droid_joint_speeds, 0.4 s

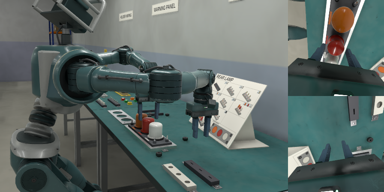R joints 93 60 -94 100 -89 88 -50, 466 -307 87, 0 0 -100, -100 0 0, 36. L joints 99 8 -98 101 -82 81 2, 366 -46 92, -1 -1 -100, 100 0 -1, 66. Torso joints 302. Base. Camera -113 -1164 419, 37 91 -19, 93 -37 2

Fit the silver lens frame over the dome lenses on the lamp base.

[0.00, 0.00, 0.00, 0.00, 0.00, 0.00, 0.00, 0.67, 0.10, 0.57, 0.06, 0.44, 0.06, 0.09, -0.12, 0.09, 0.000, 0.000, 0.000, 0.000]
